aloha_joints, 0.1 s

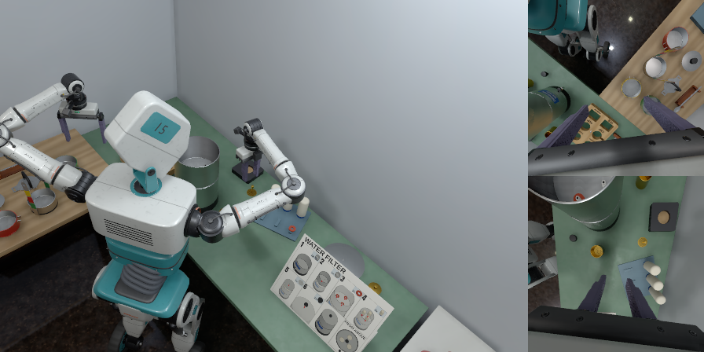R joints 108 49 -92 99 -78 102 -5, 459 -262 298, -1 -5 -100, 82 -58 2, 47. L joints 10 116 19 114 -54 104 -131, 302 386 406, 0 0 -100, -32 95 0, 128. Torso joints 354. Base. Camera -756 -521 1586, 69 11 -72, 28 -95 11
[0.173, 2.019, 0.333, 1.981, -0.941, 1.818, -2.282, 1.00, 1.877, 0.861, -1.606, 1.720, -1.365, 1.779, -0.088, 0.37, 0.354, 0.000, 0.000, 0.000]

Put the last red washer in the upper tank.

[0.171, 2.021, 0.334, 1.981, -0.941, 1.817, -2.282, 1.00, 1.828, 0.978, -1.644, 1.730, -1.442, 1.744, -0.302, 0.37, 0.354, 0.000, 0.000, 0.000]
